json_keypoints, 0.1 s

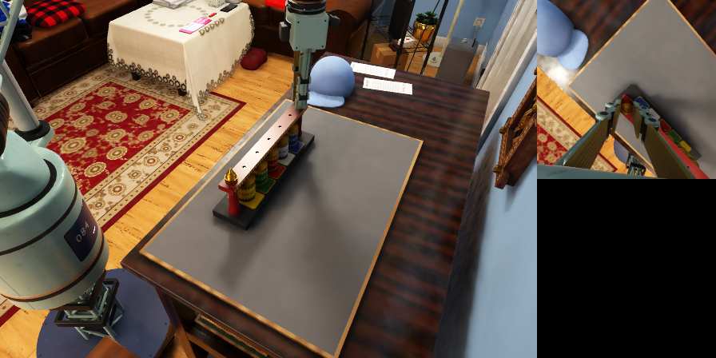R 713 300 165, 0 0 -100, 14 -99 0, 27. Camera 622 -562 707, 0 70 -71, 100 0 0
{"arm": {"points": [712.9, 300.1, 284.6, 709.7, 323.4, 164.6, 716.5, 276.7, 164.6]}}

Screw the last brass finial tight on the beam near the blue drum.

{"arm": {"points": [712.9, 300.2, 284.6, 714.6, 319.4, 164.6, 711.6, 280.9, 164.6]}}
